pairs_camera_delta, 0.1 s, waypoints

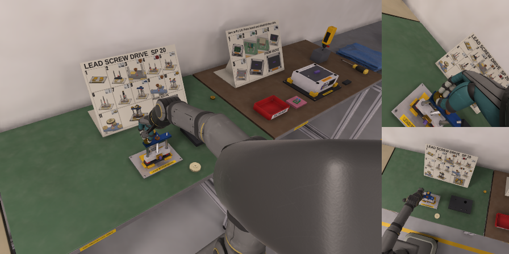R -147 38 907, -7 75 66, -62 -55 56, 11, tips 13 28 104, 20 51 105, 6 51 105. Base. Camera 788, 9 -74 -66

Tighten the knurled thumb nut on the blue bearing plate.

position x=-1 y=-1 z=+1 rotation rx=+4.5 ry=-42.2 rz=-36.4 grip=+2 thumb thumb_x=+0 thumb_y=-1 thumb_z=+0 index index_x=+0 index_y=+1 index_z=+0 middle middle_x=+0 middle_y=+1 middle_z=+0 | base forward=-1 left=+0 turn_left=+0.0
